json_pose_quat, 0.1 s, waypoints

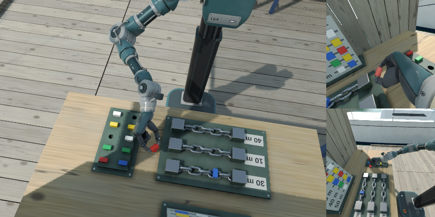R 642 -197 110, 55 58 -60, 73 -68 1, 16, tips 15 25 124, 16 68 125, 6 45 63, -10 42 56, -22 42 51. Base. Camera 1002 -150 986, -52 -3 -85, -14 99 5
{"arm": {"position": [0.642, -0.197, 0.110], "rotation": [0.175, -0.819, -0.357, -0.414], "gripper": 0.016, "thumb": [0.015, 0.025, 0.124], "index": [0.016, 0.068, 0.125], "middle": [0.006, 0.045, 0.063], "ring": [-0.010, 0.042, 0.056], "little": [-0.022, 0.042, 0.051]}, "base": [0.000, 0.000, 0.000]}

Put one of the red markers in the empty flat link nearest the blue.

{"arm": {"position": [0.659, -0.140, 0.109], "rotation": [0.221, -0.772, -0.458, -0.380], "gripper": 0.002, "thumb": [0.016, 0.041, 0.120], "index": [0.018, 0.051, 0.120], "middle": [0.007, 0.044, 0.063], "ring": [-0.010, 0.041, 0.057], "little": [-0.021, 0.041, 0.051]}, "base": [0.000, 0.000, 0.001]}
